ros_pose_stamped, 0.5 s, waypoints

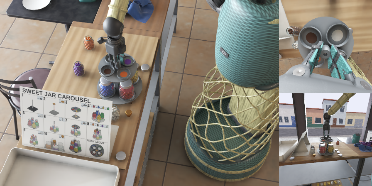R 643 -237 1022, 0 0 -100, -90 -43 0, 25. Base. Camera 1120 879 2388, -28 -53 -80, -87 50 -3
pose: {position: {x: 0.6428, y: -0.2370, z: 1.0217}, orientation: {x: -0.845, y: 0.535, z: 0.001, w: 0.002}}
gripper: {position: 0.0254}
base: {forward: 0.0000, left: 0.0000, turn_left: 0.000}

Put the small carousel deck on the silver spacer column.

pose: {position: {x: 0.6428, y: -0.2370, z: 1.0017}, orientation: {x: -0.844, y: 0.537, z: 0.001, w: 0.004}}
gripper: {position: 0.0121}
base: {forward: 0.0005, left: 0.0001, turn_left: 0.000}
